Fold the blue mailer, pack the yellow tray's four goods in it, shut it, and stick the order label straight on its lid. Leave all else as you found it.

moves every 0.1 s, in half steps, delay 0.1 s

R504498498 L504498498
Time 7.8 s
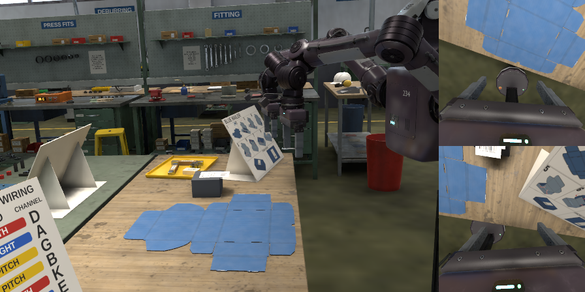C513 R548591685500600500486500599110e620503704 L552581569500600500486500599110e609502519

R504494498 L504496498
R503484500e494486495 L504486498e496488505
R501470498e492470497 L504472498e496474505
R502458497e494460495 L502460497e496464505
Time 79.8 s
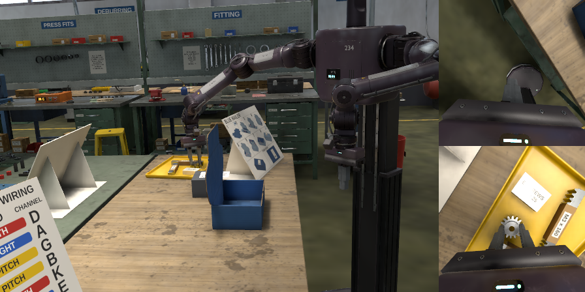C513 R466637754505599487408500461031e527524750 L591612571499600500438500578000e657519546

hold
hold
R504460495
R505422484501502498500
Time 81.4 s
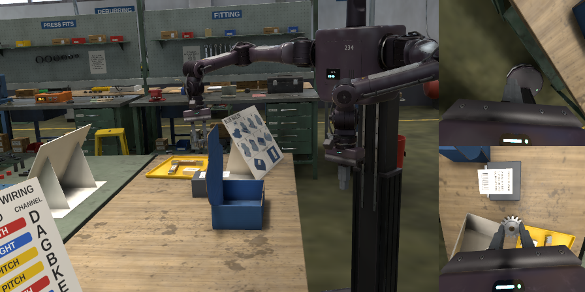C513 R481595692506599487400506503031e528512753 L591612571500600500438500578000e657519546

R591472423495514506500
R597476425495510506500
R596482422496510505500e489490484
R593490417496514502500
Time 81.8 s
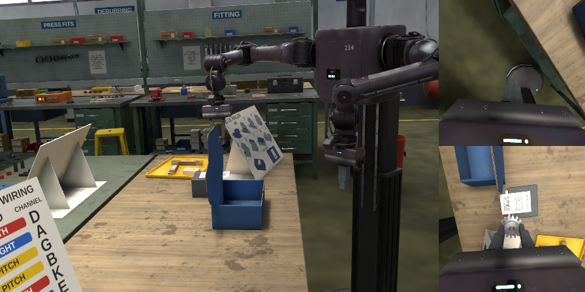C513 R501590675499599484401501512031e528511753 L592612571499600500438500578000e657520546

R583498410497516500500
R575508404498518499500
R561514396500522497500
R548520391501522496500e457496375
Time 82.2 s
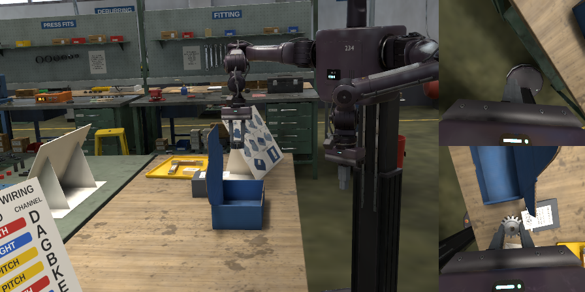C513 R517592653497599484404501526031e519511736 L591612571499600500438500578000e657520546

R533524387501520496500e467500367
R523528387501520498500e479510372
R513530387500518500500e494514372
R501530386500516500500e505516374
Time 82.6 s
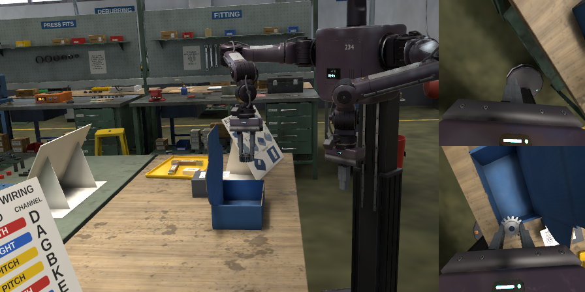C513 R522600627497599486409503540031e514512707 L591612571499600500438500578000e657520546

R494528385502514501500
R491528386500512503500
R484530388500512503500
R482530394500510503500
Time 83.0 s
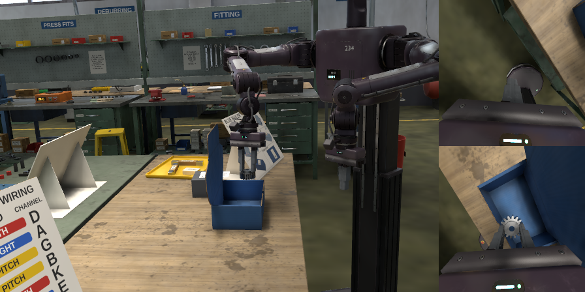C513 R519607601495599488413502550031e520517680 L592612570499600500438500578000e657520546

R484522418500506503500
R485514446499504504500
R487506468498504503500
R492502484
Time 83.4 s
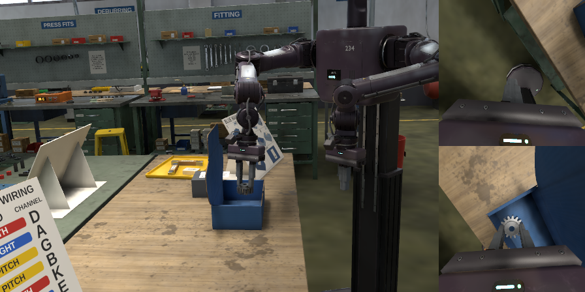C513 R517612585493599488415500553031e529520665 L592612570499600500438500578000e657520546

R494498495
hold
R499496504
hold
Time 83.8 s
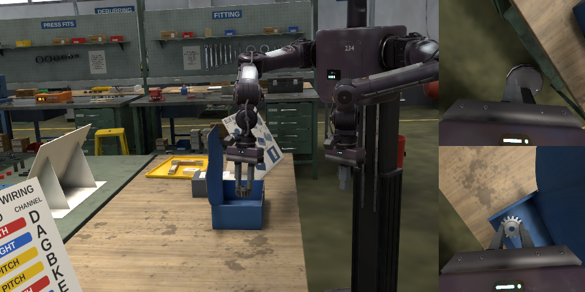C513 R516612584493599488415500553031e530521663 L592612570499600500438500578000e657520546

hold
hold
R500496507
R497498510
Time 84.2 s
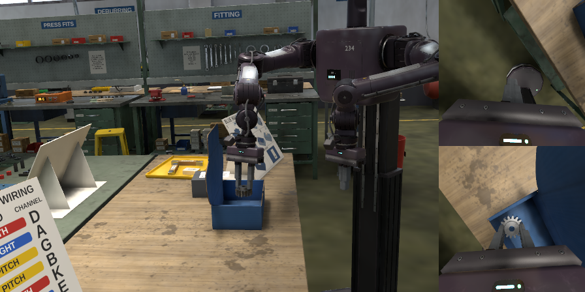C513 R516612584492599488415500553031e530521664 L592612570499600500438500578000e657520546

hold
hold
hold
R502524504
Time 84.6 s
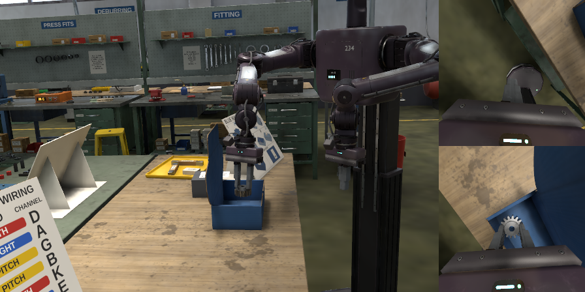C513 R515612585493599488415500553031e529521664 L592612570499600500438500578000e657520546

R502552504e518528479
R502564504e523534480
R500560503e524536478
R502558507
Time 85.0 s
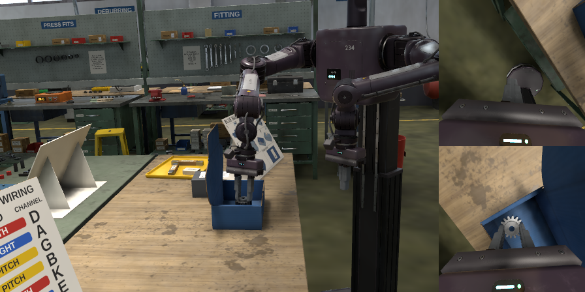C513 R515626585493599488415500553031e533527661 L592612570499600500438500578000e657519546

R502548507
R501536506
R502524504
R502514504
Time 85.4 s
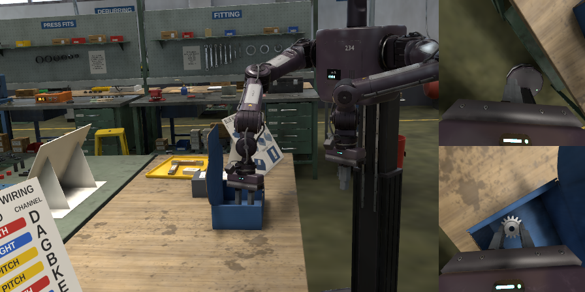C513 R516635585493599488415500553031e536533659 L592612570499600500438500578000e657519546

R502508504500500500510
R502504504500500500507
hold
hold
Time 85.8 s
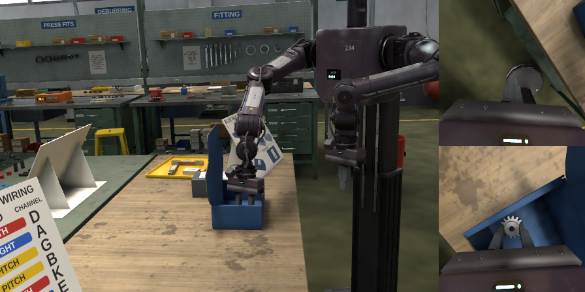C513 R516637585493599488415500553031e538534658 L592612570499600500438500578000e657519546

hold
hold
hold
hold
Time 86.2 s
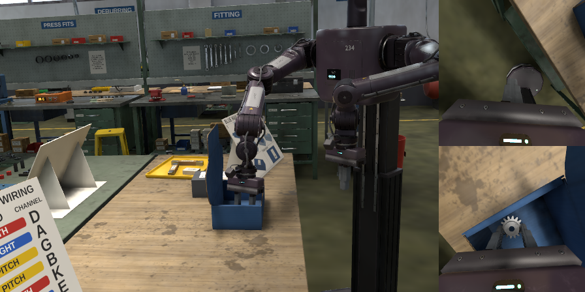C513 R515637585493599488415500553038e538534658 L592612570499600500438500578000e657519546

R501444506
R502394511500500500506
R505390536e445434546
R511410561e445440563
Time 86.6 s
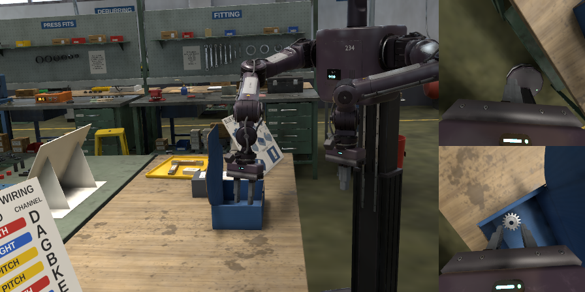C513 R516620588492599488415500553038e529524666 L592612570499600500438500578000e657519546

R510440563e458464559
R509470552
R507490530
hold
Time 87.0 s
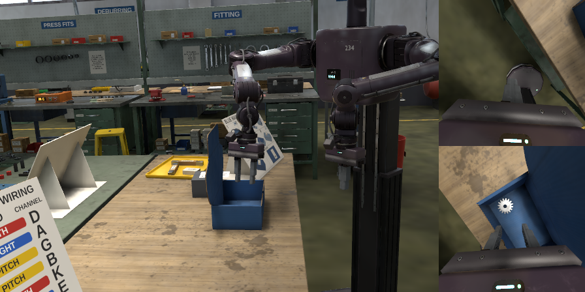C513 R518611598492599488415500553044e521519676 L592612571499600500438500578000e657519546

hold
hold
hold
hold
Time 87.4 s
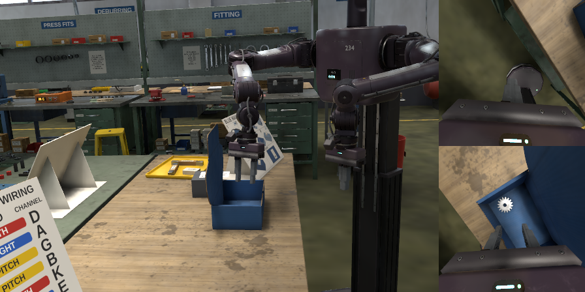C513 R518612598492599488415500553044e521519676 L592612570499600500438500578000e657519546

B498498502
B489491507
B478480515
R503494512 B468471522
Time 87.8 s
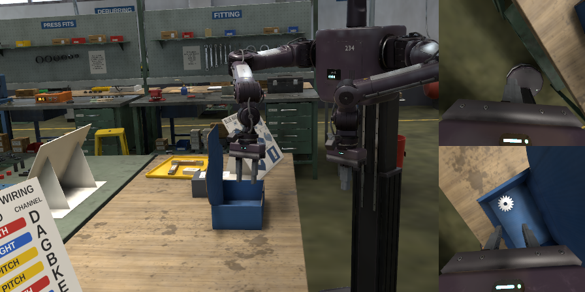C513 R520612600493599489414500551044e522519680 L595613574500600501436499577000e662519553

B463467526
B462466526
B468471523
B477479517
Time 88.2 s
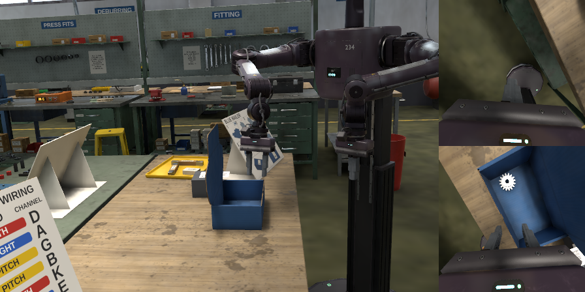C513 R530611616494599487410500544044e526519693 L607611596499600499430500572000e674519577

B489490509
hold
hold
hold
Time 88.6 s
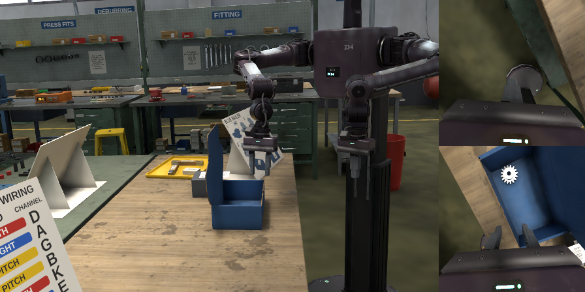C513 R531612615494599488410500543044e527519694 L608612596500600500429500570000e676520581

hold
hold
hold
hold
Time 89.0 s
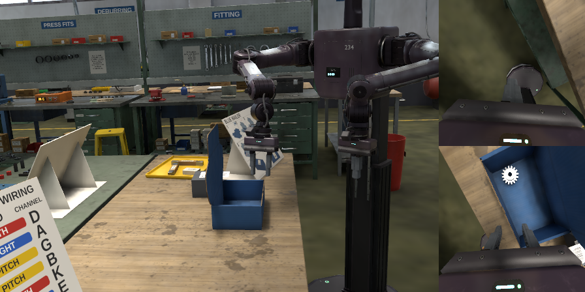C513 R532611616494599487410500543044e526519694 L608611598499600500429500571000e676519581

hold
hold
R486488545503498500500
R470474593503496500500
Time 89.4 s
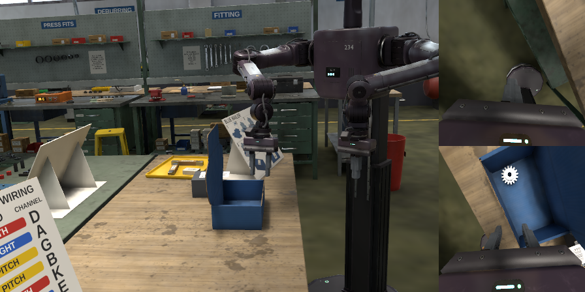C513 R530611619494599489409499542044e524518697 L608612596499600500429499570000e676519581

R460470613503496500500
R459472617506494502500e465476589
R457474613509494502500e475474584
R455474609509494502500e483478582
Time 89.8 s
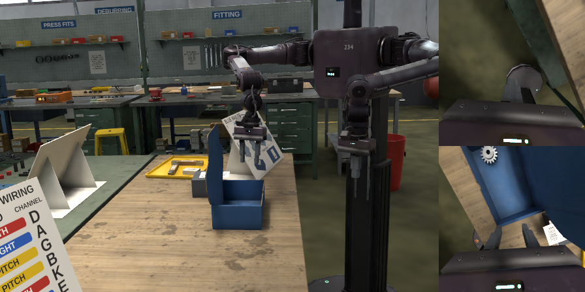C513 R521605644494599492408497539044e516513719 L608612598499600500429500571000e676519581

R450476605510492503500e489474577
R443478602512492504500e495464569
R430476595510492503500
R421474588507494500500
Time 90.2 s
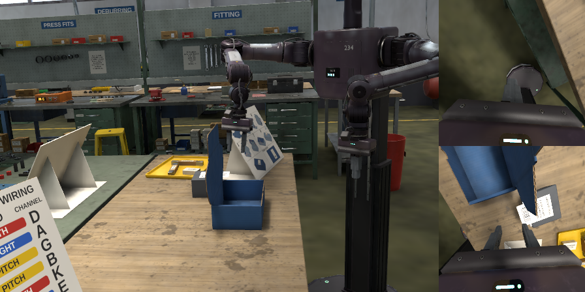C513 R508599666491600499406492532044e515507737 L608612597499600500429500570000e676519581

R415480583506496499500
R412484577503496500500
R413492575500496500500e508498546
R414500578e509498542
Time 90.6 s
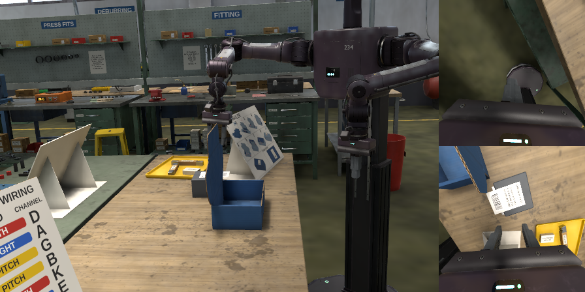C513 R489596684493600500405493529044e516507751 L608612597499600500429500570000e676519581

R415512579497498500500e507506533
R421524578497498500500
R427534580496498502500
R430542583496496502500
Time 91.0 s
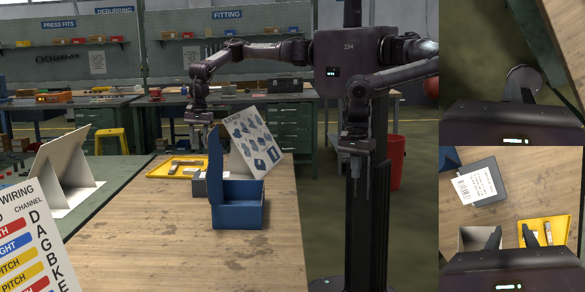C513 R471602702493600498404494528044e519509759 L608612597499600500429500570000e676519581

R435546583495494504500
R439550584495492506500
R442552587497490508500
R445550586498488509500
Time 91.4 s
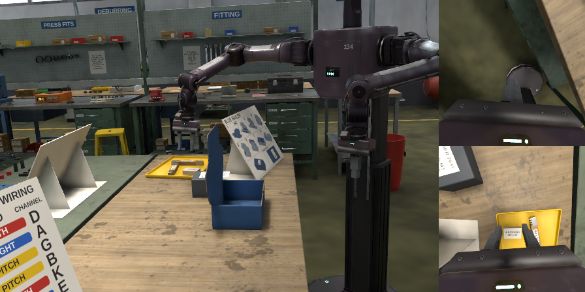C513 R456613721490599494403492522044e520513763 L608612597499600500429500570000e676519581

R447550587500484513500
R449548584499482514500
R461538568500486513500
R474524548502490511500
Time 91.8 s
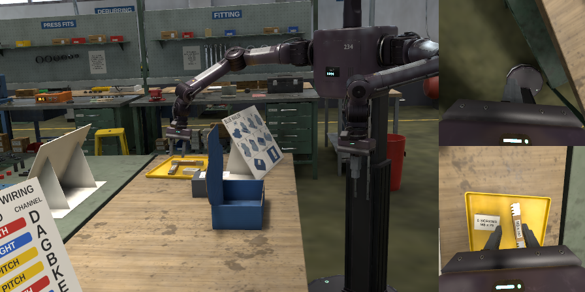C513 R445624740482598493402483510044e520518764 L608612597499600500429500570000e676519581

R486514529500492507500
R493508520501494506500
R498504509
hold
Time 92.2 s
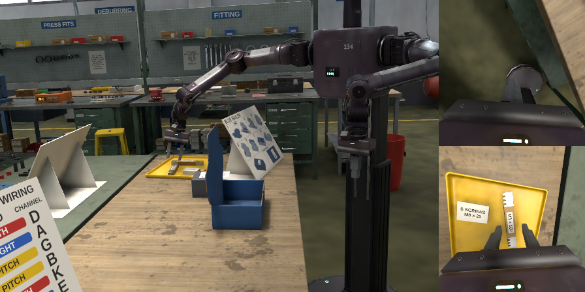C513 R442627745479597492402479505044e521520764 L608612597499600500429500570000e676519581

hold
hold
hold
R504496498
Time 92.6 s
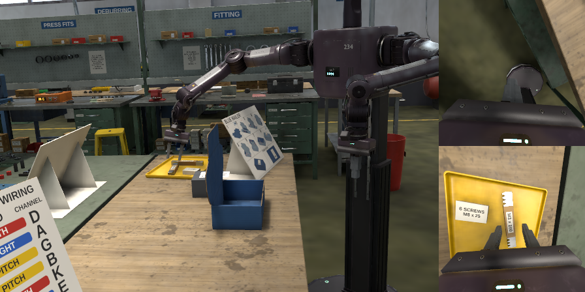C513 R442627744479597492402479506044e521520764 L608612597500600500429500570000e676519581

R505496496
R508496496
hold
hold
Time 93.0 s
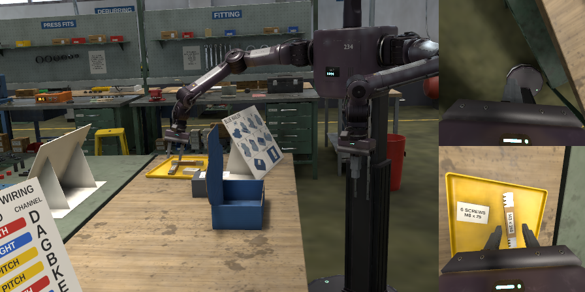C513 R442627744479597492402479506044e521519765 L608612597499600500429500570000e676519581

hold
R503518500
R503540500
R503548500
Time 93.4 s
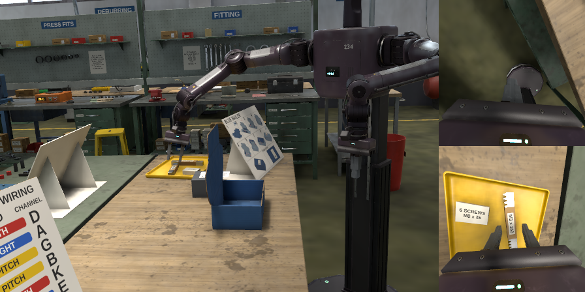C513 R442632744479597492402479506044e520522762 L608612597499600500429500570000e676519581

R503544500
R503534500
R504522501
R506508499
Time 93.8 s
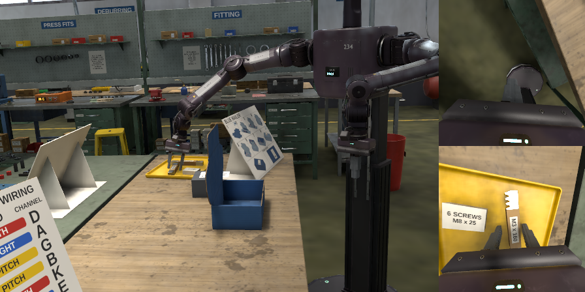C513 R442640744479597492402479506044e519527758 L608612597500600500429500570000e676519581

R503500500
hold
R503500500500500500460
R503500500500500500460
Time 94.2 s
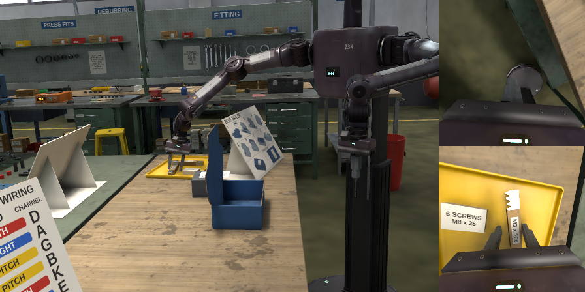C513 R442640744479597492402479506043e519528757 L608612597499600500429500570000e676519581

R503500500500500500460
hold
R504500501500500500469
hold
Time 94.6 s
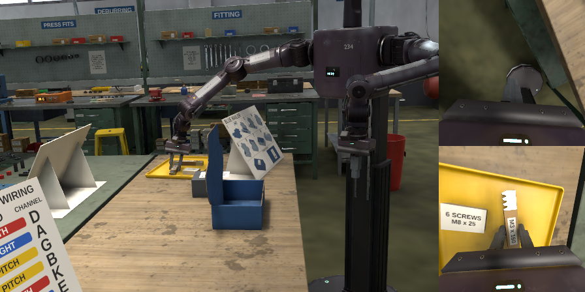C513 R442640744479598492402480506028e519528757 L608612597500600500429500570000e676519581

hold
hold
R504492501
R504484501
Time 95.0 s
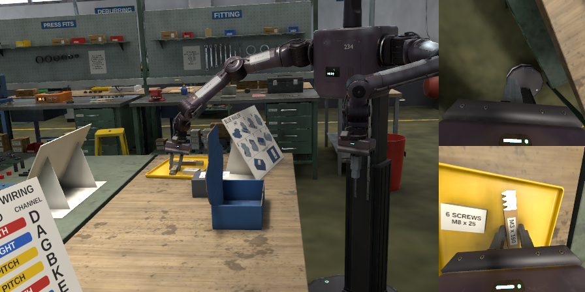C513 R442640744480598492402480506028e519527758 L608612597499600500429500570000e676519581

R502470501
R501452498500500503500
R507428488
R517410470498500503500
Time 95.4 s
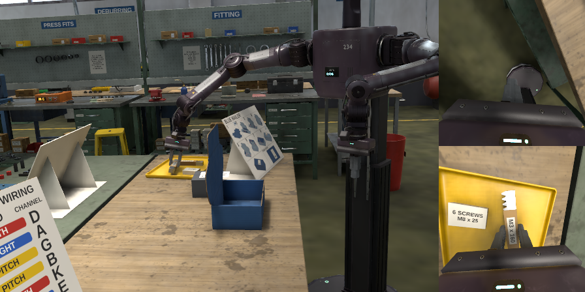C513 R442631743479598492402480506026e520521763 L608612597500600500429500570000e676519581

R530408447498500503500
R538414426499500504500
R545422411e505476514
R550430407499500502500e499478502
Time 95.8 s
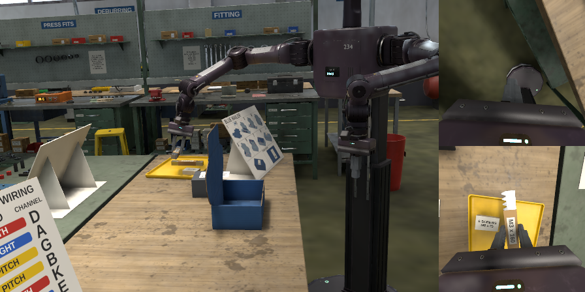C513 R450613728476597492403477506026e524515771 L608612597500600500429500570000e676519581

R555434404
R560438405
R563440407497500500500
R567442408
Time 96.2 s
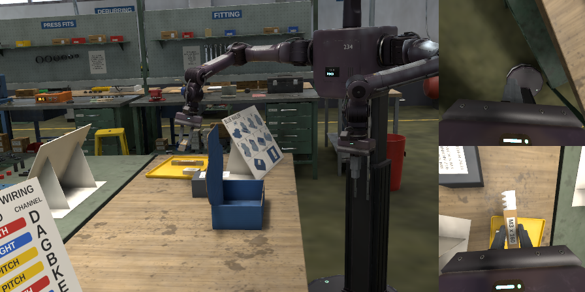C513 R462600707476597491403476507026e523512769 L608612597500600500429500570000e676519581

R572446409e483480460
R576450409498498499500e481478453
R579454415497498498500e484484458
R586458419496500499500e485484456
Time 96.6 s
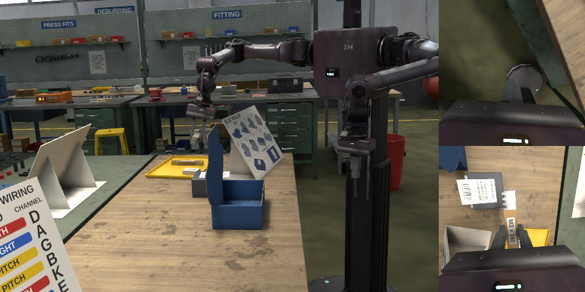C513 R477590687477597490403477506026e520508762 L608612597500600500429500570000e676519581

R595462427496500499500e487484458
R602470432494500498500e488484453
R603482433494500498500e487490445
R601494429496500499500e486490429
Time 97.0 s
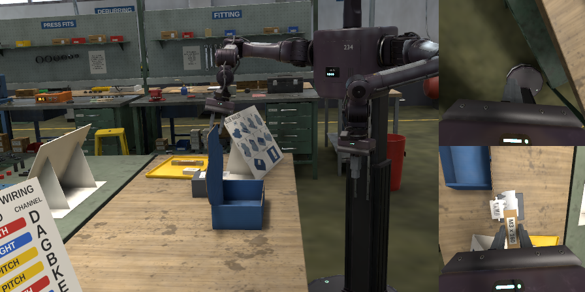C513 R499584671477596486403478508026e517505753 L608612597499600500429500570000e676519581

R590514420498502499500e488486400
R575530414501504498500e494482378
R554544408503504500500e503492370
R536552402504504501500
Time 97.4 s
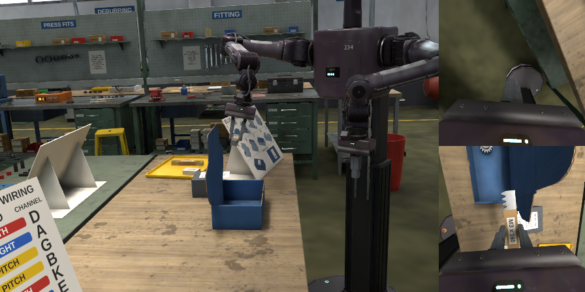C513 R515591651478597488403479510026e515502728 L608612597499600500429500570000e676519581

R524556402
R516558402501502498500
R508558403503502500500
R506556406502502501500
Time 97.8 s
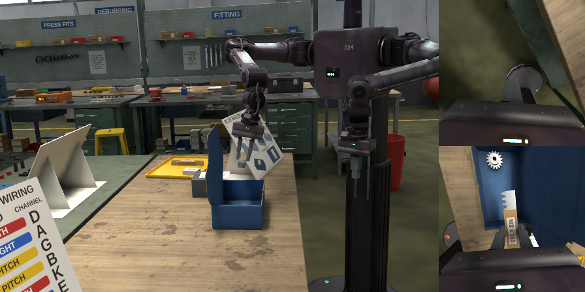C513 R518606628478597491403479512026e522510702 L608612597499600500429500570000e676519581

R503544427
R502528451500502500500
R498514473
R497508488
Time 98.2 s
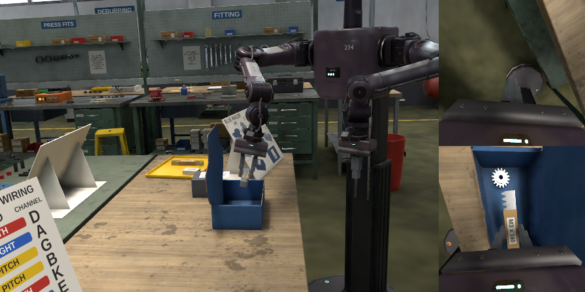C513 R519614615478597493403479513026e530517689 L608612597499600500429500570000e676519581

R495502496
hold
R500494503
hold
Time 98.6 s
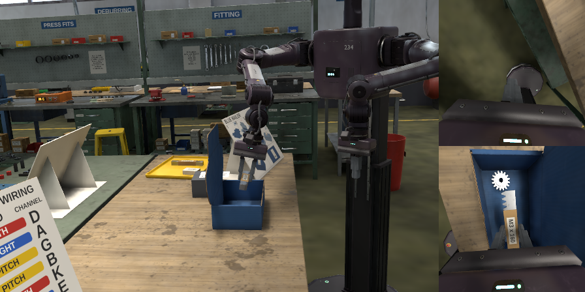C513 R518615614478597492403479513026e531518688 L608612597499600500429500570000e676519581

hold
hold
R498496506
R497496508
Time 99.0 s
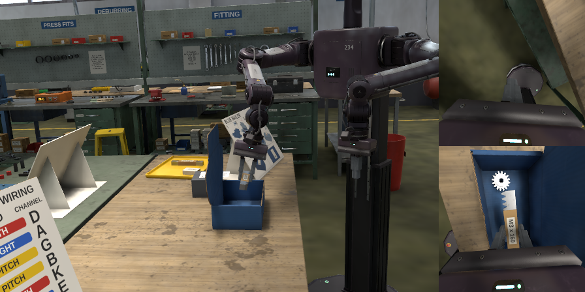C513 R518615614478597492403479513026e531518688 L608612597499600500429500570000e676519581

R498496509
hold
hold
R500500503
